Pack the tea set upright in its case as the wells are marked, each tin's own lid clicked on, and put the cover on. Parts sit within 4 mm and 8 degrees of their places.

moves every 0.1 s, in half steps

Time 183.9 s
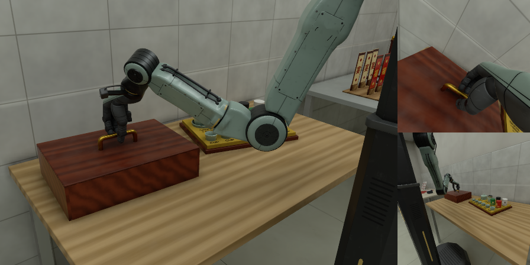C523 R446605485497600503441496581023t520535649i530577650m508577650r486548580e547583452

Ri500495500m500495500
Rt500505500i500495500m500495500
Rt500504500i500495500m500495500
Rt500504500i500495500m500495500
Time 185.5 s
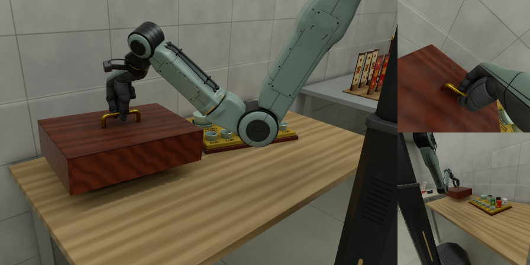C523 R450588488497600503442496581007t520543648i531568649m508569650r486550570e542582454

R546428542500504500500r500501497
R557438553
R567452561500504497500
R575468567500506497500r500502499
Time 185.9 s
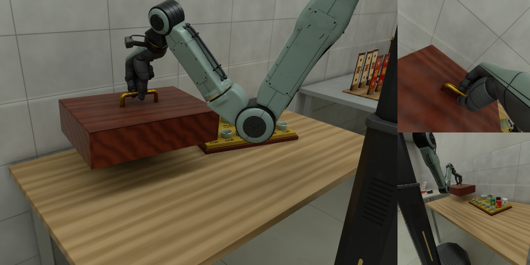C523 R463576500497600503444496583007t519543648i531569649m508569650r486550568e543581459

R579478570500506500500
R579484570500506500500
R581484572501506498500
R581484572501506498500
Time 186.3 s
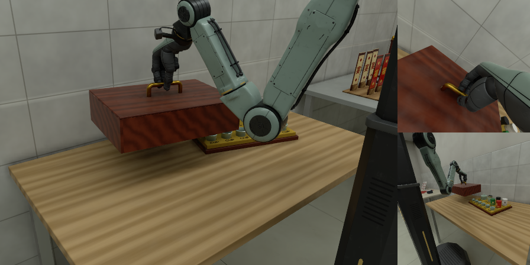C523 R480574516497600503448496585007t519543648i531569649m508569650r486552567e550583464

R579484570501506498500
R579484570501506498500
R581484572501506498500
R579484570501506498500
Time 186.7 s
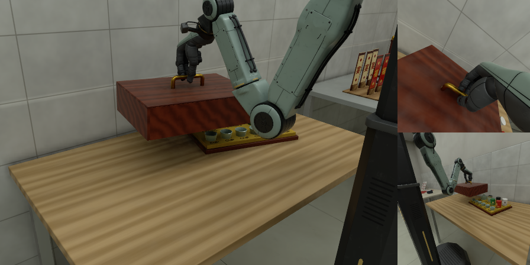C523 R498571532498600503452497587007t519543648i531569649m508569650r486552567e556584470

R578484572501506498500
R578484572500506500500
R581484572500506500500
R581484572503506500500
